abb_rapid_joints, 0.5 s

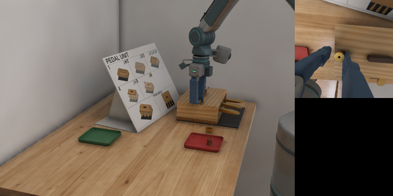R joints -60 42 100 0 39 159, 311 491 93, 0 -1 -100, 99 -15 0, 36. Torso joints 253. Base. Camera -1160 123 561, 89 35 -30, 38 -93 2
MoveAbsJ [-60.3,42.2,99.5,-0.3,38.7,159.2], vmax, fine, tool0;
g_MoveTo 36.3;
Set_torso [252.8];
Set_base [0.0,0.0,0.0];

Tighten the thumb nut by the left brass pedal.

MoveAbsJ [-60.7,42.8,97.6,-0.2,39.9,119.2], vmax, fine, tool0;
Set_base [-0.1,0.0,0.0];
